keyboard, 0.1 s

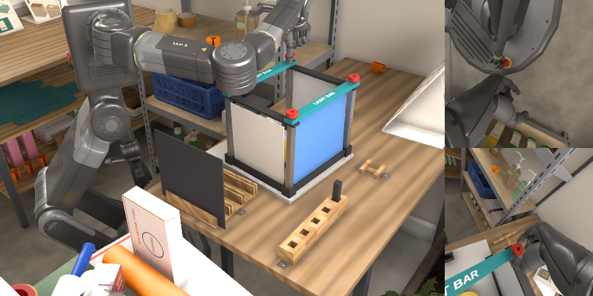R 177 559 1313, 1 100 0, 16 0 99, 20, tips 15 23 125, 15 72 126, 6 43 74, -10 40 66, -22 38 59. L -419 1241 1624, -10 68 73, -30 -72 63, 27, tips 15 -17 124, 15 -76 126, 7 -44 74, -10 -40 66, -21 -39 59. Base. Camera 1629, -3 56 83, 100 5 0

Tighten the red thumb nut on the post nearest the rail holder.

R> q11 L> x1
